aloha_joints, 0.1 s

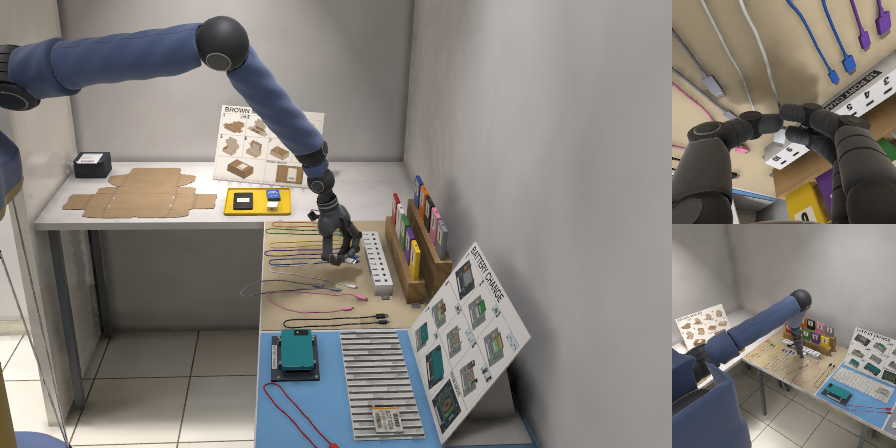R joints 44 112 -99 89 -29 1 114, 175 -1076 64, 7 -28 -96, 76 -60 23, 0, tips 0 -13 158, 15 4 159, -15 13 160. Torso joints 849. Base. Camera -1654 -1014 1012, 91 -2 -42, -1 -100 3
[0.775, 1.962, -1.736, 1.561, -0.500, 0.023, 1.996, 0.00, 0.000, -0.013, 0.158, 0.015, 0.004, 0.159, -0.015, 0.013, 0.160, 0.849, 0.000, 0.000, 0.000]

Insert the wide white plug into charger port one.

[0.752, 1.978, -1.749, 1.697, -0.356, -0.324, 1.902, 0.00, 0.000, -0.009, 0.156, 0.015, 0.001, 0.158, -0.015, 0.008, 0.158, 0.849, 0.000, 0.000, 0.000]
